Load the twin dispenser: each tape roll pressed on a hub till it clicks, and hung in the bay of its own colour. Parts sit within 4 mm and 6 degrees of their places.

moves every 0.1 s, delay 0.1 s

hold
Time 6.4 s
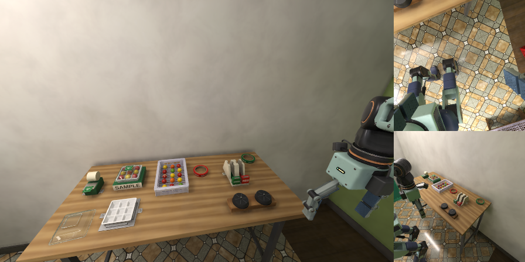C524 R593590313499600500600501505138e538507246

hold
Re504501496
hold
Re508501494
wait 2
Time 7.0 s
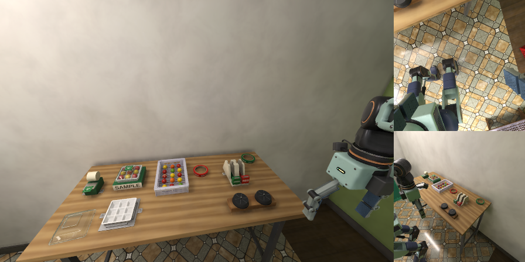C524 R593590313499600500600501505138e541508244

hold
hold
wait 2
B501497500
B503492500
B505488500
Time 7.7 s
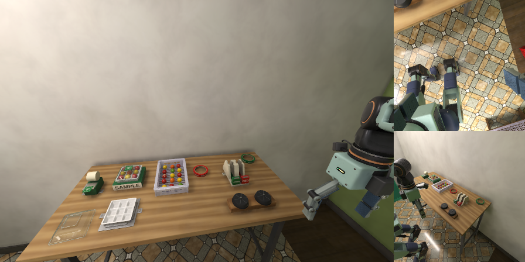C524 R593589313499600500600501505138e541508244

B507484500
B509480500
B510476500
B511473500
B512470500
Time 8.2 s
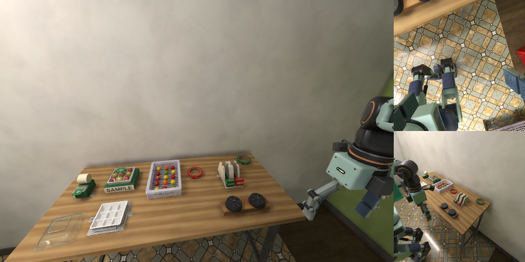C524 R593590313499600500600501505138e540508243

B514468500
B515466500
B515464500
B515463500
B516463500
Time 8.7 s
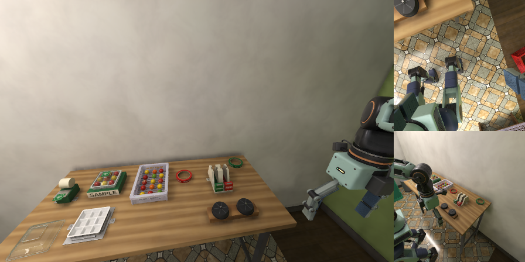C524 R593590313499600500600501505138e541508244

B516463500
B515463500
B515464500
B514467500
B513469500
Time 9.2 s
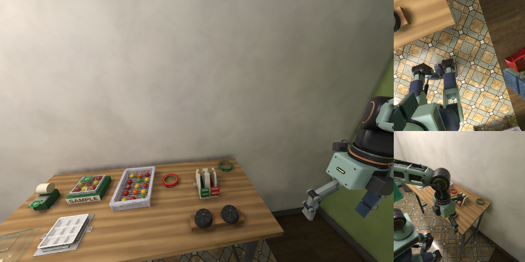C524 R593590313499600500600501505138e539508243

B512471500
B511473500
B510477500
B508481500
B507485500
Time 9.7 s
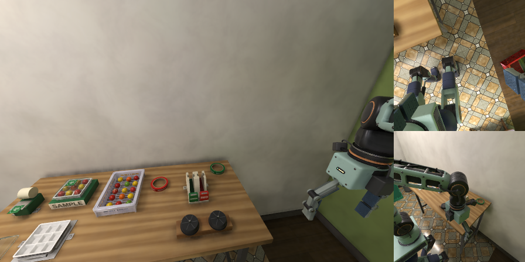C524 R593590313499600500600501505138e540508244

B505489500
B503493500
hold
hold
hold
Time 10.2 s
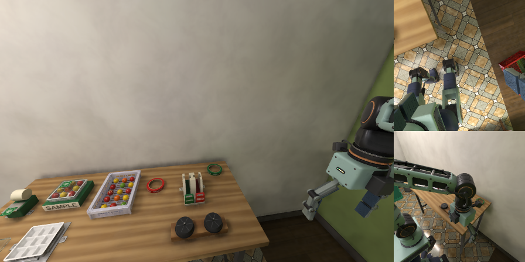C524 R593590313499600500600501505138e541508244

hold
hold
R496503507501502500488
R492507515502504500500
R488511525504505499500
R483514533505507499500
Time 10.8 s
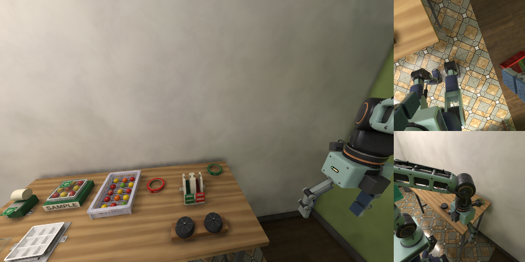C524 R591591316499600501600501502129e541507246

R480517540506509499500
R478519544507510499500
R477518545507511499500
R477517545507510499500
R477517546508510499500
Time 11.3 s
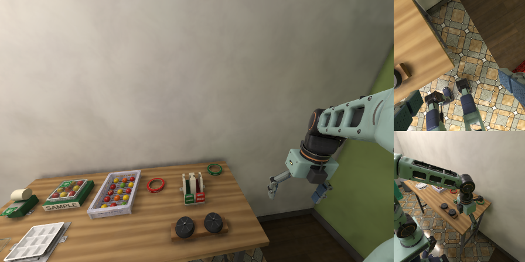C524 R579601340503599512598499482126e538507259

R477516546508510498500
R476515546507510498500
R476514547507510498500
R476514547507509498500
R476513547507509498500
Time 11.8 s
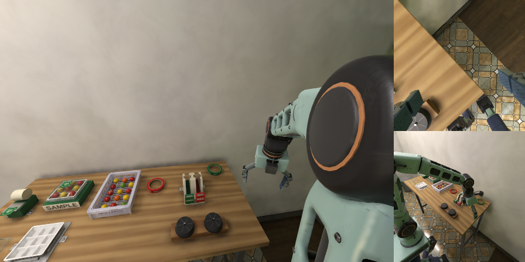C524 R567610365511597522593498464126e533509275

R476513548507509498500
R476512547507509497500
R477512547507509497500
R476513547506510497500
R477515546506509497500e470522536
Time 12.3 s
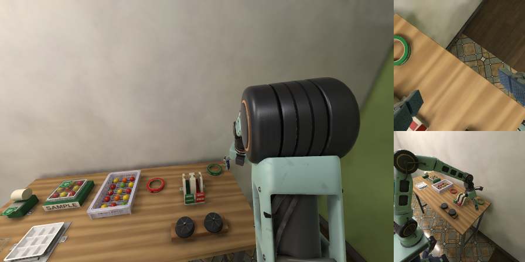C524 R555617388519594529586499449126e525514290

R477517546506509497500
R477519545506509497500
R479521544506508496500
R479522543506508496500
R479525542505508496500
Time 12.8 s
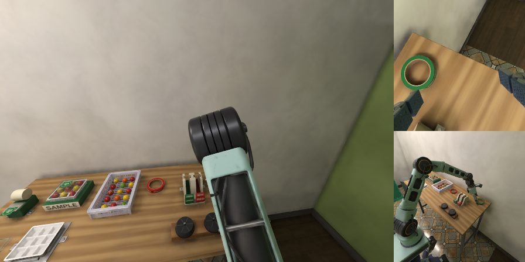C524 R541628416532589533574499433126e506534314

R480528540505508496500
R481530539505508496500
R483527535504507496500
R485525531504506497500
R489518523504504498500
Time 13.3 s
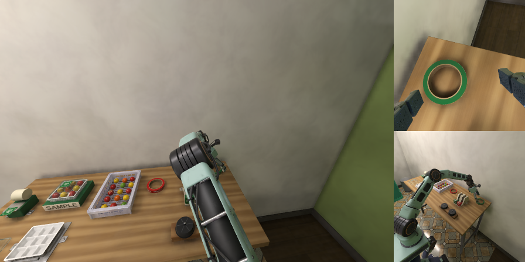C524 R532642435542584533564499423126e498556328

R493511514502503499500
R496504507
R499502502501500500500
hold
hold
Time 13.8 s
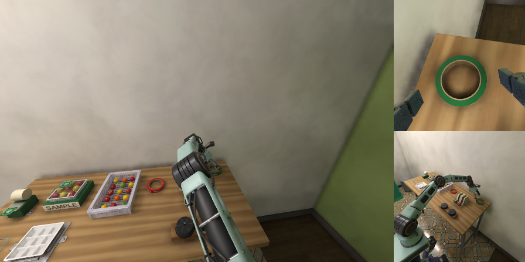C524 R528648442546582534559500419126e497569333

R504506504
R507512506
R510517507
R510518507
R509517506
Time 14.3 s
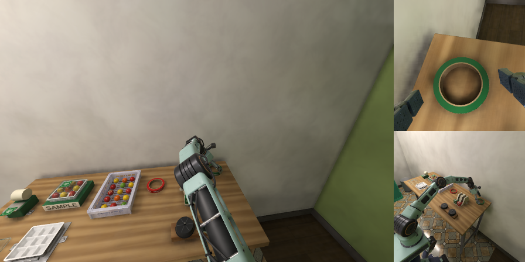C524 R531653444546582534559500420126e500574336

R506513504
R502507502
hold
hold
R500500500500500499462
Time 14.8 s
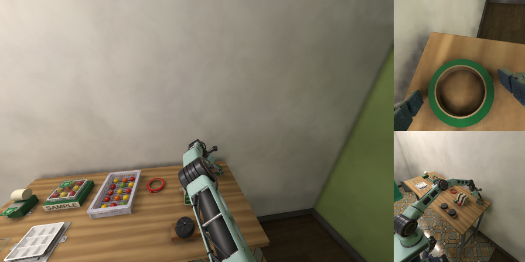C524 R534658446546582534559500420126e501577337

hold
hold
hold
hold
hold
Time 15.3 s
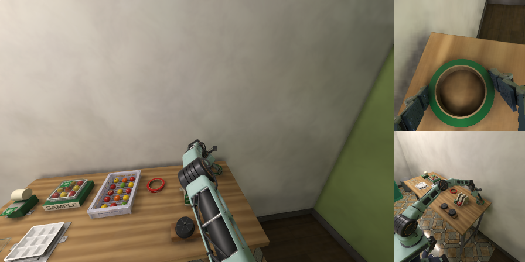C524 R534658446547582534559500420100e501577337

hold
hold
hold
hold
R500492500
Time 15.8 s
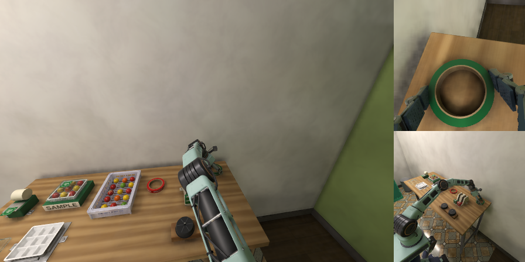C524 R534658446547582534559500420100e501577337

R500483498
R502475488500501500500
R505473475500503500500
R507479462500505500500
R508488452500506500500
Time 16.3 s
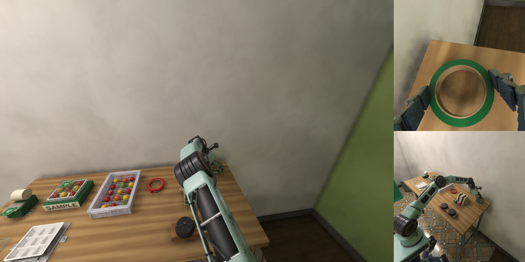C524 R535647438547582534557501418100e496561329

R507492448499506500500
R505490447499507500500
R502488449499507499500
R499486449499506499500
R497484449499506500500
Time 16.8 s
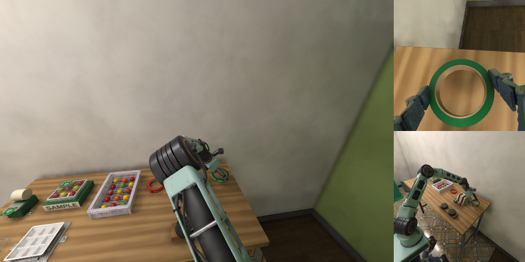C524 R537642413550582529549501413100e488546315

R495483449499507500500
R493483449499507499500
R491484449499506499500
R489487450499506499500
R486492451499506500500
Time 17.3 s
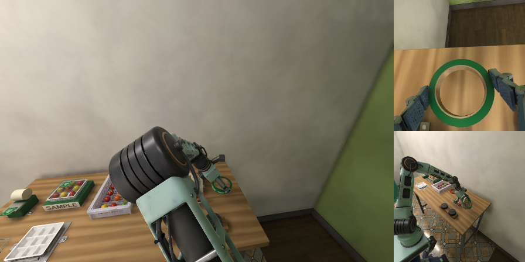C524 R534633382553582523539501408100e483530289

R481499451499506500500
R479505453499507499500
R478509459499506499500
R479511465499505500500
R484510475
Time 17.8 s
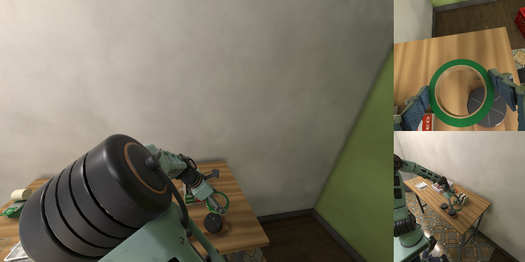C524 R523635357555582517529501404100e479527272

R490507484500502500500
R495503492500502500500
hold
hold
hold
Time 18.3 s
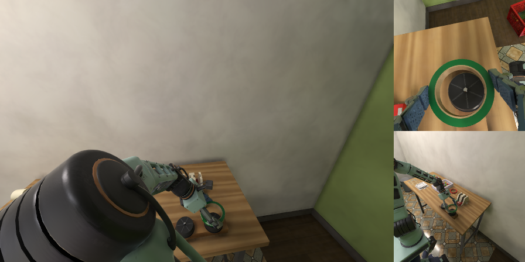C524 R519637350556582515526500403100e478528269

hold
R502507499
R504515498
R503517497
R502516498
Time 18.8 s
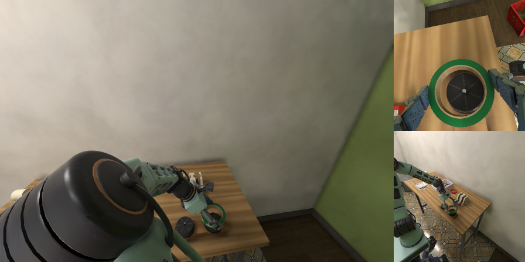C524 R520641350556582515526500403100e475530271

R501516499
R500515500
R500512500
R500510499
R500509500
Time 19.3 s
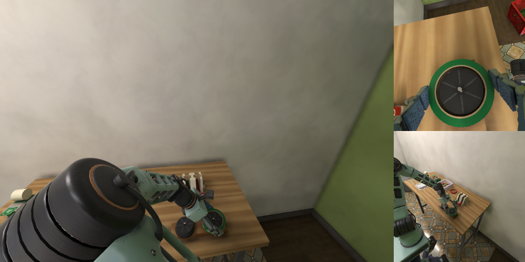C524 R521649349556582515526500403100e472533273

R500510500
R500513500
R500516500
R500516500
R500516500500500501500
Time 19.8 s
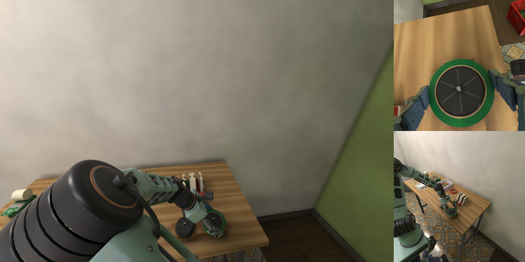C524 R521650350556581515526500403100e471535275

hold
hold
R500503500
R500493500
R499476502499500503500
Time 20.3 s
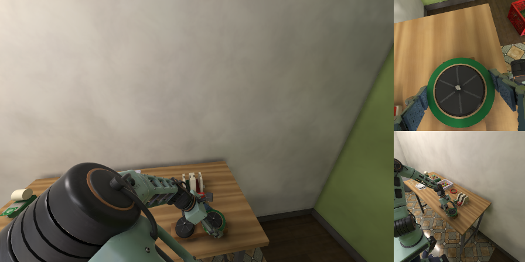C524 R521651350557581515526500404100e470535274

R498463504499500505500
R495466511498501510500
R492476517496501514500
R490483520495501516500
R490485520495501517500
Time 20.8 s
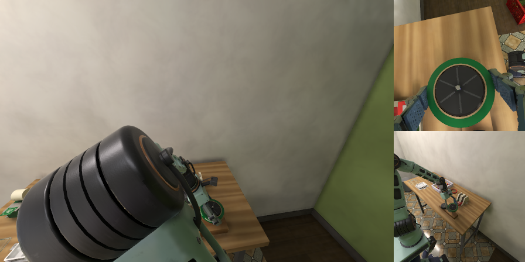C524 R518636355541591511525500403100e490521277

R490486520496501518500
R489487521496501518500
R489488521496501518500
R489488522496501518500
R489488522496501518500
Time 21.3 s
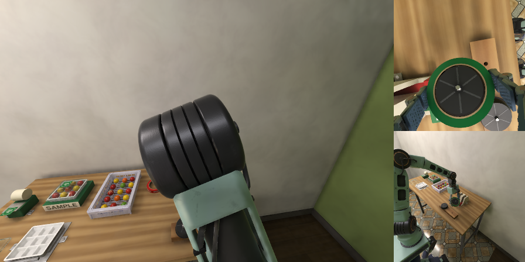C524 R512628367508600502523500403100e503519288

R488489522496501518500
R488489523497501517500
R488489523497501518500
R488491523496501518500
R488492523496501518500
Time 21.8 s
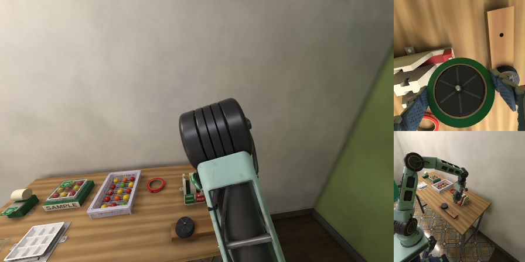C524 R505622379475597495521500402100e510524304

R487494523496501518500
R488495523497501518500
R488499523497502518500
R488502522497502518500e515526530
R488506522497501518500e515529530
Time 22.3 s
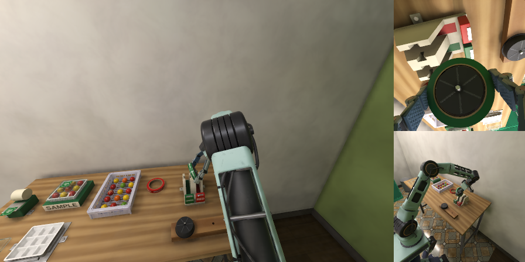C524 R498619392444582489519500402100e519536320

R488509521497501518500
R490511519497502517500
R492510517497502514500
R494508512498501510500
R496505508499501507500
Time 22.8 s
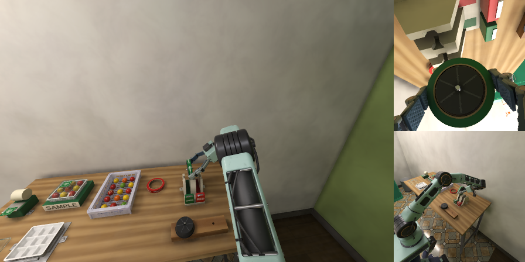C524 R493623402423563486518500402100e526550332

R498502503
R500500501500500501500
hold
hold
R496505501500501499500
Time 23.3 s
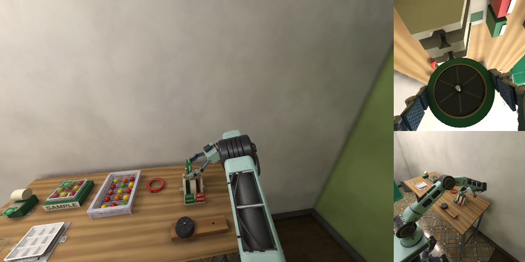C524 R492624405419557486517500402100e529554335

R492509503501503498500
R493514503
R497518502500501499500
R500521501
R500521500
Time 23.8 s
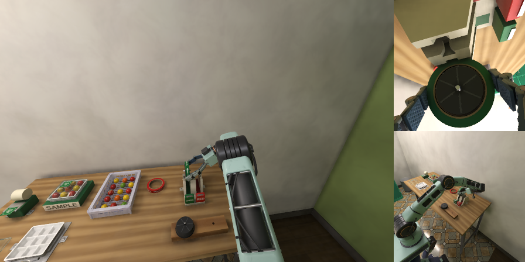C524 R489632406420559488515500401100e527556336

R500520500
R501521500
R501517500
R500513500
R500510500
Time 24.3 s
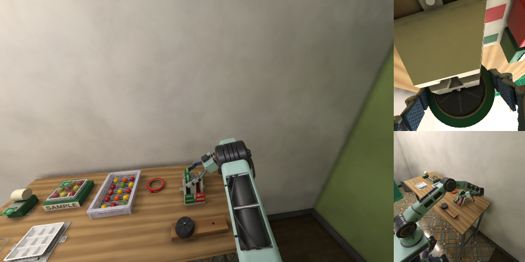C524 R489641406420559488515500401100e527560338

R500508500
R500505500
hold
hold
R500502500500500500526
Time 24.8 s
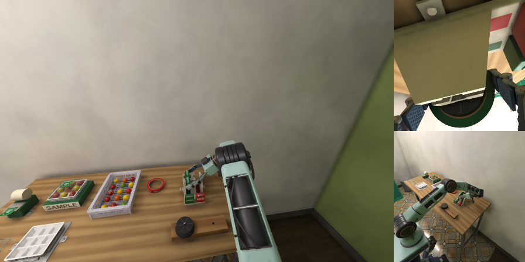C524 R489645406420559488515500401100e527562339

hold
hold
hold
hold
hold
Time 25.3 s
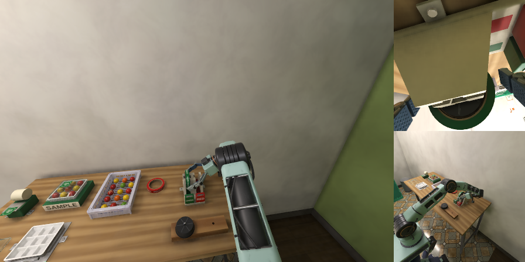C524 R489645406420559488515500401126e527562339

hold
hold
hold
R500491500e496496498
R500481500
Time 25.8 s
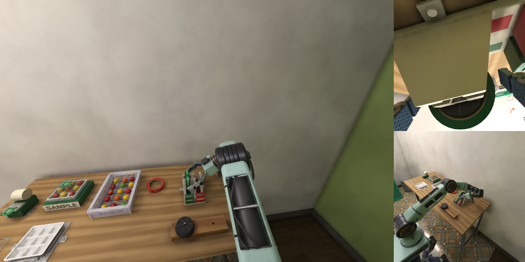C524 R489644406420559488515500401126e527562338

R499470499501499499500
R498463497501497497500
R495467493503492493500
R492478490504488490500
R491486490505486489500
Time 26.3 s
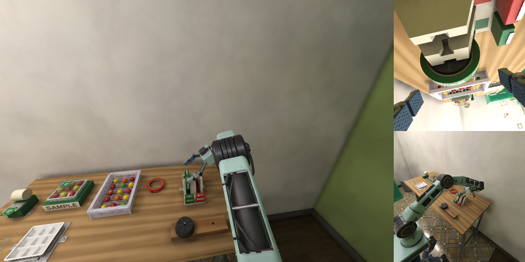C524 R488629404426565484523503403126e524554334

R490488490505485489500
R491490489505486489500
R491492490506486489500
R490491491506486489500
R490492493506486489500
